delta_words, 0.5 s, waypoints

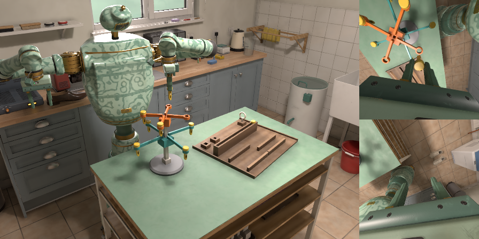R -601 536 1174, -1 100 1, -93 0 -38, 60. L -53 522 1322, 1 100 0, -13 0 99, 25. Base. Camera 904, 0 47 88, 100 1 0

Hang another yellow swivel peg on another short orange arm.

R right 1 up 1 away 1 tipaway 0 L left 6 down 16 near 4 tipaway 0 close 25 B500500500
